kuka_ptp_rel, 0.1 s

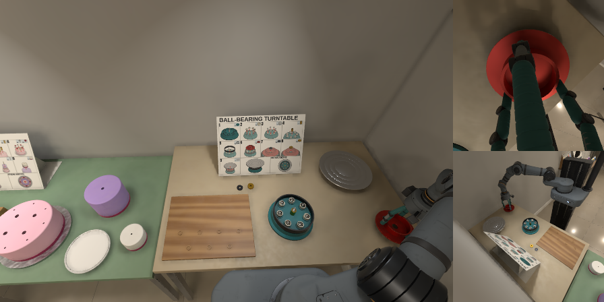R joints 77 -22 71 65 -13 50 -55, 367 -540 43, 0 -1 -100, -23 -97 0, 90. Torso joints 864. Base. Camera 21 165 878, 68 -2 -73, -3 -100 0

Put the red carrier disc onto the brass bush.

PTP_REL {A1 2.18, A2 -3.95, A3 -3.53, A4 3.34, A5 -0.07, A6 0.24, A7 1.70}
GRIP(80.5)
